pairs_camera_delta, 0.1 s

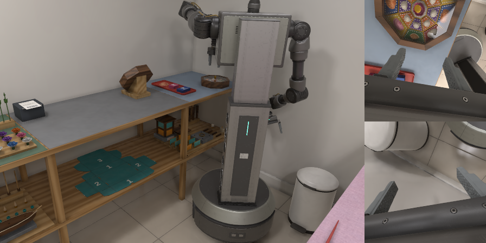R 636 86 2056, 28 96 9, -94 25 23, 110. L 233 -412 2120, -4 91 40, 72 31 -62, 70. Base. Camera 1423, 3 -91 -40

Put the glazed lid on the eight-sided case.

R: position x=+0 y=+0 z=+0 | L: position x=+0 y=+0 z=-3 rotation rx=-0.4 ry=-0.1 rz=+0.1 | base forward=+0 left=+0 turn_left=+0.0
